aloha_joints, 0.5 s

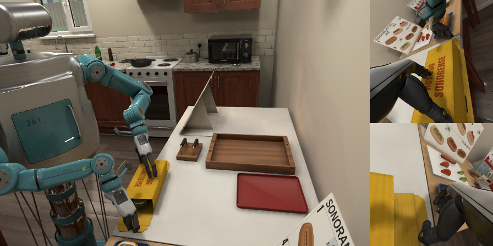R joints 42 -6 -62 70 1 -82 69, 477 51 23, -8 1 -100, 99 -15 -8, 28, tips 16 17 107, 16 77 107, 6 43 74. L joints -12 56 -19 137 22 -61 34, 321 251 76, 1 1 -100, -95 31 0, 96, tips 16 12 123, 21 -105 125, 2 -111 124. Torso joints 417. Base. Camera 1086 -250 670, -66 63 -41, 71 70 -7
[-0.205, 0.981, -0.338, 2.387, 0.379, -1.062, 0.593, 1.00, 0.016, 0.012, 0.123, 0.021, -0.105, 0.125, 0.002, -0.111, 0.124, 0.725, -0.104, -1.087, 1.217, 0.012, -1.435, 1.209, 0.29, 0.016, 0.017, 0.107, 0.016, 0.077, 0.107, 0.006, 0.043, 0.074, 0.417, 0.000, 0.000, 0.000]

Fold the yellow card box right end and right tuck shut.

[-0.165, 0.990, -0.361, 2.345, 0.457, -1.075, 0.560, 0.92, 0.016, 0.012, 0.123, 0.021, -0.106, 0.124, 0.010, -0.094, 0.127, 0.726, -0.105, -1.086, 1.214, 0.013, -1.435, 1.209, 0.30, 0.016, 0.016, 0.106, 0.016, 0.077, 0.107, 0.007, 0.043, 0.074, 0.416, 0.000, 0.000, 0.000]
